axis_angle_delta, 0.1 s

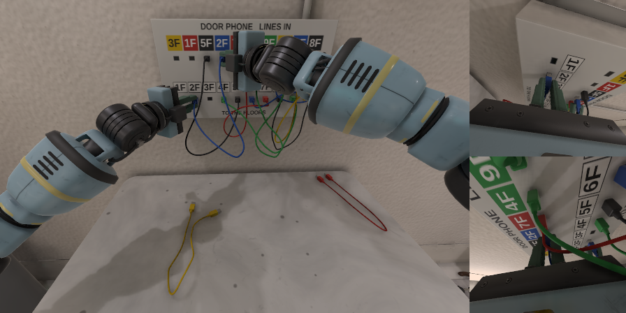R 782 46 1165, 83 56 0, 0 0 -100, 12. L 773 139 1060, 90 -43 0, 0 0 100, 12. Base. Head 2 31. Camera 240 3 1207, 86 3 -51, 3 -100 0

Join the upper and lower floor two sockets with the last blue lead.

right position: 0.1 -0.1 0.1; rotation: 0.61 -0.61 -0.51 0.2; gripper: 0.0
left position: 0.2 0.0 0.0; rotation: -0.05 -0.43 0.90 0.2; gripper: 0.0
base: 0.0 0.0 0.0
